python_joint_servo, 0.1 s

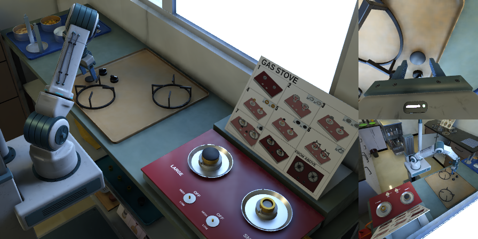R joints -28 47 37 96 -51 45 78, 422 451 38, 20 5 -98, -23 97 0, 59. Torso joints 455. Base. Camera -189 -1023 1114, 46 60 -66, 79 -61 0
arm.servo_j([-0.495, 0.820, 0.648, 1.682, -0.889, 0.793, 1.359])
arm.gripper.move(0.059)
torso.move(0.455)
base.move(0.000, 0.000, 0.000)

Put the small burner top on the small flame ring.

arm.servo_j([-0.506, 0.834, 0.632, 1.684, -0.902, 0.773, 1.372])
